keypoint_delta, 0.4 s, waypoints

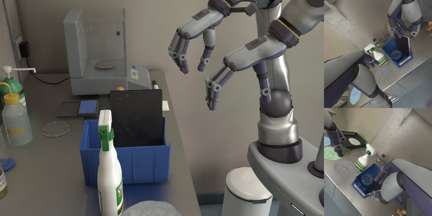R 84 338 834, -5 100 -2, -94 -5 -35, 29, tips 17 28 137, 25 74 138, 6 75 138, -14 75 134. L 174 345 671, 0 100 0, 100 0 5, 106, tips 17 12 136, 28 -115 137, 5 -116 138, -18 -116 134. Camera 643, 1 48 87, 100 -1 0

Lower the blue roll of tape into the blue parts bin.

done
